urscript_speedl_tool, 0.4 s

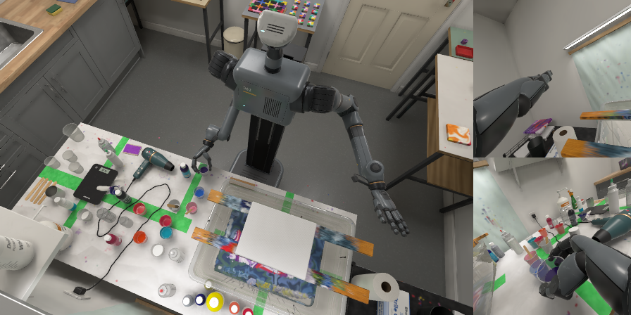R -168 1257 571, 24 48 -84, -96 -1 -28, 48, tips 17 12 124, 26 76 124, 6 77 124, -15 74 121. L 576 1009 224, -15 67 -73, -30 67 67, 28, tips 58 -103 74, 33 -143 97, 6 -153 101, -22 -144 97. Base. Camera 1365, 1 89 46, 100 -1 0

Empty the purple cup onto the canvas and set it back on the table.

speedl(in_tool([0.003, 0.000, -0.002, 0.00, 0.00, 0.00]), a=5) # right
rq_move(167) # right
set_thumb([0.000, 0.000, 0.000]) # right
set_index([0.000, 0.000, 0.000]) # right
set_middle([0.000, 0.000, 0.000]) # right
set_ring([0.000, 0.000, 0.000]) # right
speedl(in_tool([0.000, 0.000, 0.000, 0.00, 0.00, 0.00]), a=5) # left
rq_move(179) # left
set_thumb([0.000, 0.000, 0.000]) # left
set_index([0.000, 0.000, 0.000]) # left
set_middle([0.000, 0.000, 0.000]) # left
set_ring([0.000, 0.000, 0.000]) # left
set_base([0.000, 0.000, 0.000])
